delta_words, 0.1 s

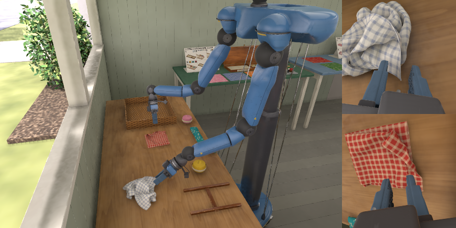R -126 833 1425, 8 93 -37, -22 38 90, 24. L -88 897 924, -75 64 -16, 7 32 94, 34. Base. Camera 929, -1 48 88, 100 2 0

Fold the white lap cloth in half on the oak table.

L left 2 down 1 close 3 B500500500
